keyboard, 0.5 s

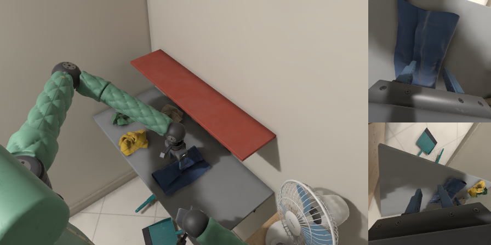R 22 1050 499, -8 85 52, -96 -21 21, 40. L -35 1103 798, 0 100 0, -62 0 79, 66. Base. Camera 1164, 0 72 69, 100 0 0

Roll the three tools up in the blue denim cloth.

L> d6 r3 s6 i3 j2 x7
